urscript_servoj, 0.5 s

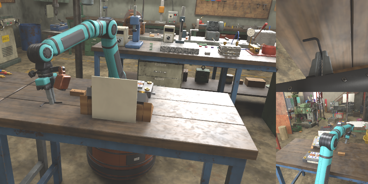R joints 4 18 83 11 80 -105, 833 -12 53, 0 19 -98, -99 -16 -3, 5. Base. Camera 1677 691 524, -88 -30 -36, -34 94 5
servoj([0.0706, 0.3093, 1.4453, 0.1943, 1.4043, -1.8348])
rq_move(244)
set_base([0.000, 0.000, 0.0000])

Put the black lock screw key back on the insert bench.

servoj([0.0379, 0.4029, 1.3530, 0.0021, 1.3813, -2.0168])
rq_move(255)
